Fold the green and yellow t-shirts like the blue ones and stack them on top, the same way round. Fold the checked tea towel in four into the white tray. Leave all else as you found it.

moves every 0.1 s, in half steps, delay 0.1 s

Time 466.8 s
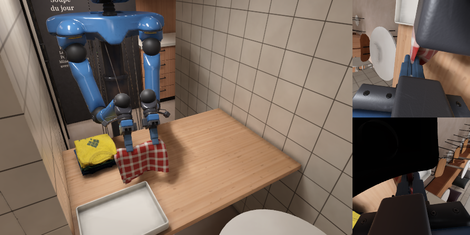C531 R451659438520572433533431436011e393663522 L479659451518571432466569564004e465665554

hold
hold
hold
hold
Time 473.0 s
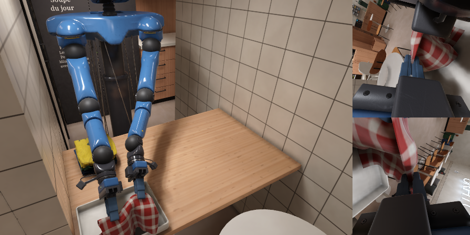C531 R450673364530553421548420464011e397631482 L470672386523542412452583528004e460632516

R477512536510504502500 L487512532516502502500
R475512541510504502500 L484514535516504502500
R475514538511504500500 L482514534514504500500
R477518536511504500500 L485518531516504499500
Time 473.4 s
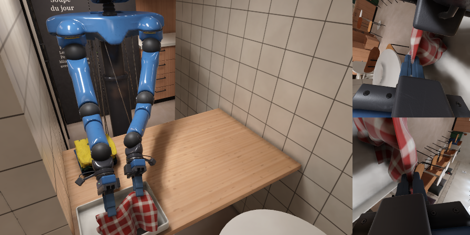C531 R445675372528559424547423457011e394641489 L467675393520552417452579538004e459639522

R479522536510504502500 L485520528517504500500
R478526538510504502500 L484524529516504502500
R478526538510504502500 L485524531513502502500
R479524536510504502500 L487524529513502502500
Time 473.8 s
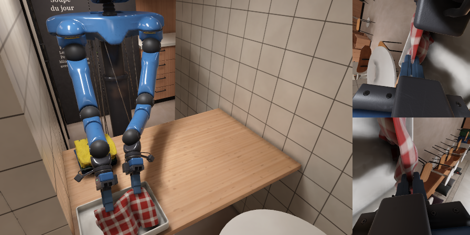C531 R441680380525565429547427450011e391648495 L463680399517561423453574548004e458643525

R482520531508504503500 L485522525510504502500
R485516522507502502500 L490516518507504502500
R493512515 L494512511
R496506507 L497506506
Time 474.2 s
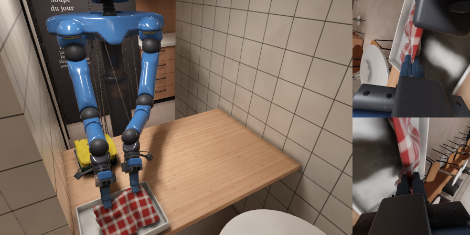C531 R437685386523570432546431445011e389651498 L461685404515566427454570554004e458645527

hold
hold
hold
hold
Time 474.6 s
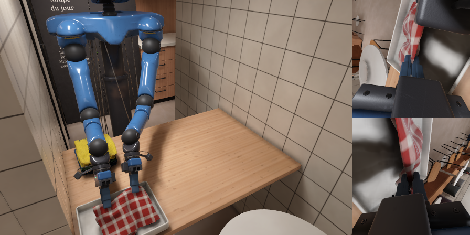C531 R437685386523570432546431445011e389652498 L461685404515567427454570554004e458645527

hold
R501498501
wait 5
R497502506503502500500 L499502504503500500500
R494506511 L497506508504500499500
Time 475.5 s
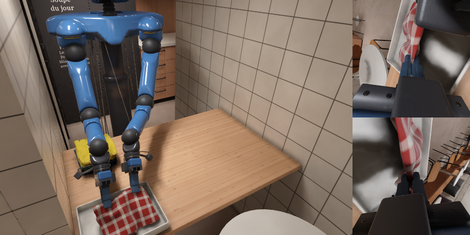C531 R437685387523570432546431444011e389652498 L461686405515567428454570555004e458645527

R488514517506502500500 L494512511506502500500
R485518522507504499500 L491520517508502500500
R484520524510504499500 L491524520508502500500
R485524525510504499500 L491524517508502500500
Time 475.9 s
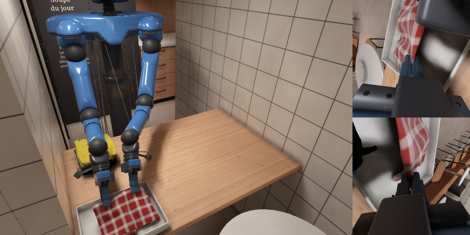C531 R434689391522574436544434439011e387654501 L459689408514571431454567559004e458646528

R487524521510504499500 L494524514510502499500
R488524517508504500500 L494522511510502499500
R493522513508502500500 L497522508508502500500
R494522508508502500500 L497522506507502502500
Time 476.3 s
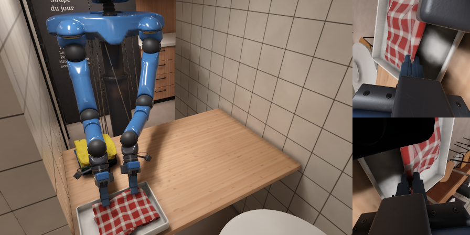C531 R432695395521578440542438434011e386656503 L458695410514575436456563564004e457646528

R497522506508502500500 L499522504507500502500
R499522504508500500500 L500522503507500502500
R499522504507500502500 L500520503507502502500
R499518504506500500500 L500518503506502500500
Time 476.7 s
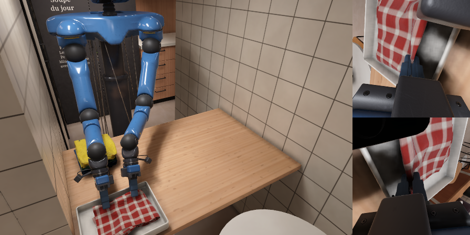C531 R431700396520581445542443430011e386655501 L458700411512579440456559568004e457644525

R499512504 L500514503504500501500
R499508501503500500500 L499508501
L500504500
hold
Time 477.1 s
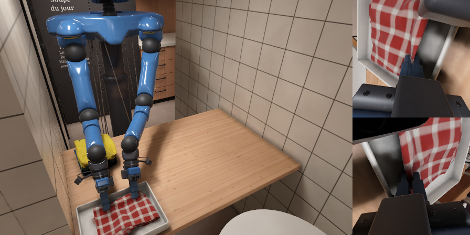C531 R431702397520583447542444429011e386654500 L457702411512580441455557569004e457642524

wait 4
L501500501
hold
hold
hold
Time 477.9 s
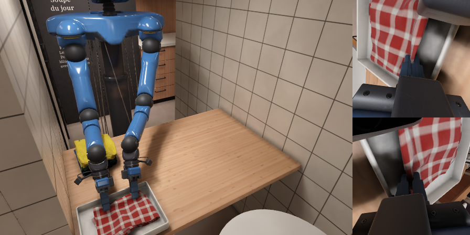C531 R431702397520583447542444429011e386654501 L458702411512580441455557569004e457643525

R500500500500500500513
R500498500
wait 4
R501498499
hold
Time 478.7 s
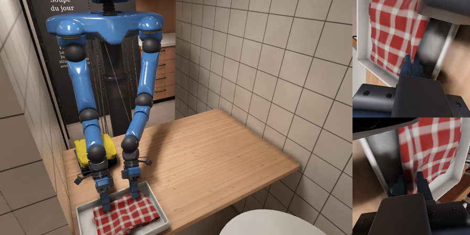C531 R431702396520583447542444429024e387654500 L458702411512580441455557569004e457643525

R501496499
R503492497
R503488497500498503500
R503486497501496504500
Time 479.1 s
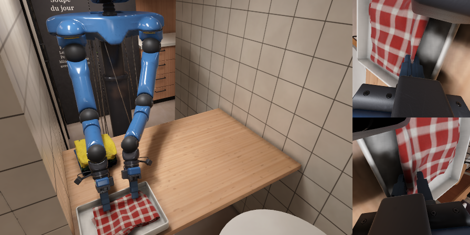C531 R431700396520583447543444429024e387653500 L458702411512580441455557569004e457643525

R503486497
R503490497501498501500
R503494500
hold
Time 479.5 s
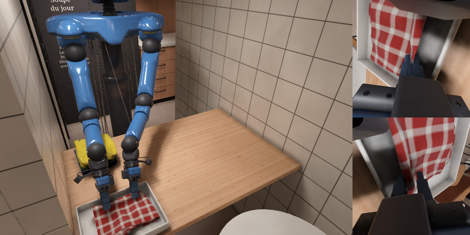C531 R432698395519584448545446429024e388652498 L458702411512580441455557569004e457643525

hold
hold
R500502497499498501500
R503506494
R504506493
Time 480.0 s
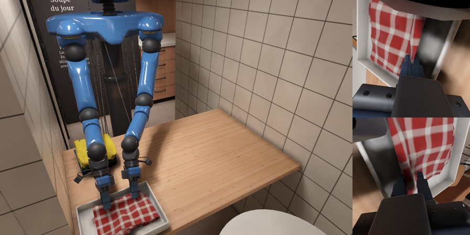C531 R432698395519583448546446430024e388652498 L458702411512580441455557569004e457643525

R506508492501498501500
R507506487
R507504485501498501500
R507504485
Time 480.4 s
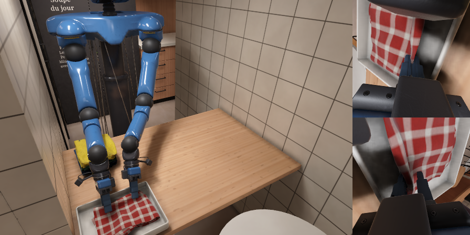C531 R434700393519584449547447430024e389649495 L458702411512580441455557569004e457643525

R509504483501498501500
R509504483503498500500
R509502483503500500500
R504502487503500500500
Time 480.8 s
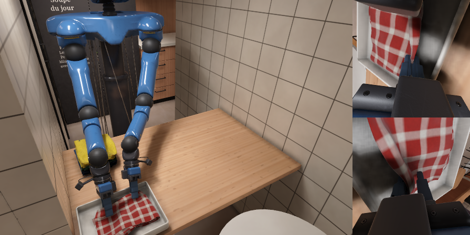C531 R435701389519585451549448430024e392643490 L458702411512580441455557569004e457643525

R503500492
hold
hold
hold
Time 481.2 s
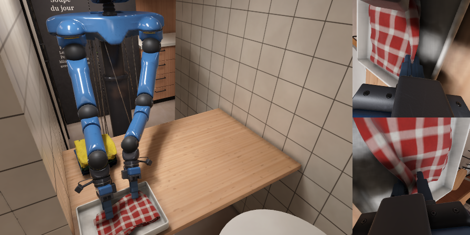C531 R436701387519585452549449429024e392641488 L458702411512580441455557569004e457643525

R499496501
R499492501
R497488503497500500500
R497488503
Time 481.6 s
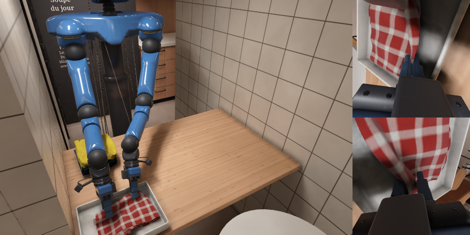C531 R436700387519585451549448430024e392642489 L458702411512580441455557569004e457643525

R501494499497500497500
R504496490497500497500
R505498485496500499500
R506498483496500499500
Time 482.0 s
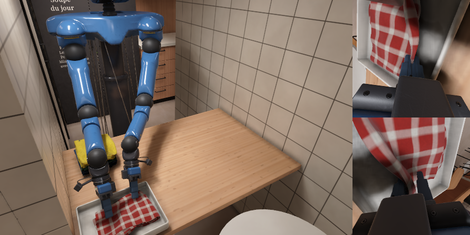C531 R436699386520583449548446431024e392642489 L458702411512580441455557569004e457643525

R504502487
R503500489 L500500500
R503504492
R503510494
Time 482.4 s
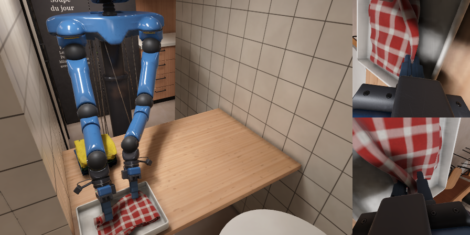C531 R437699383521583448548445431024e393638486 L458702411512580441455557569004e457643524

R501510496
R500508497
hold
R500502500
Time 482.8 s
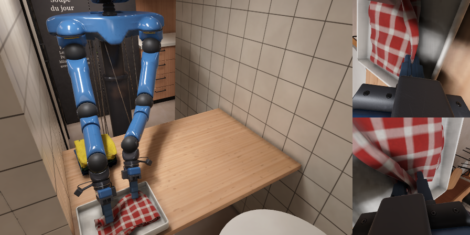C531 R437701383521583448548445431024e393637485 L458702411512580441455557569004e457642524

hold
hold
hold
R500502500500500500490
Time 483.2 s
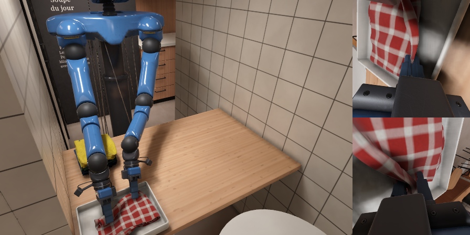C531 R437701383521583448548445431024e393637485 L458702411512580441455557569004e457642524

R500500500500500500490
R500500500500500500490
hold
R501500499497500500493
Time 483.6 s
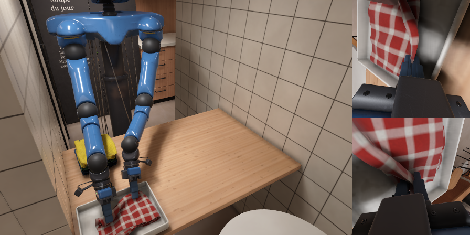C531 R437701383521583448547445431014e393637485 L458702411512580441455557569004e457643524

R501498499497500500493
R500498500500500500500
hold
hold
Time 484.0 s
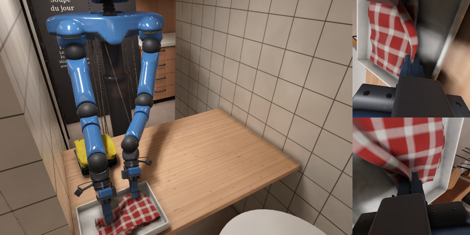C531 R437701382521583448548445432007e393637485 L458702411512580441455557569004e457643524

hold
hold
hold
hold
R500500500
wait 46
R500500500
R499502501
R497504503501500501500
R497506503
R497506503503500500500
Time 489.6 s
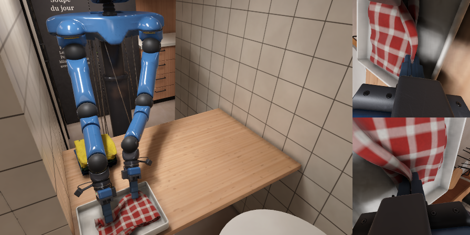C531 R437702383520583448548445431007e393637485 L458702411512580441455557569004e457643524

hold
R499502501
hold
hold
R499502504
